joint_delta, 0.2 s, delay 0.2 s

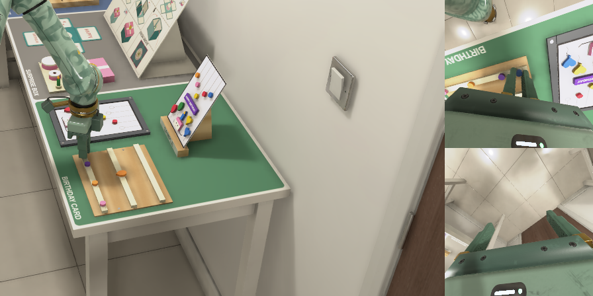R joints 105 54 -71 87 -148 146 155, 538 -355 1045, 0 0 -100, 0 100 0, 110. L joints 25 125 -60 129 109 -43 23, 249 502 850, 0 0 -100, 0 100 0, 13. Torso joints 249. Base. Camera 675 -858 1941, -5 80 -60, 99 14 10

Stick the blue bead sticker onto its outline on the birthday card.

R500499500500500500500500 L531514511436624438399496 B500500500
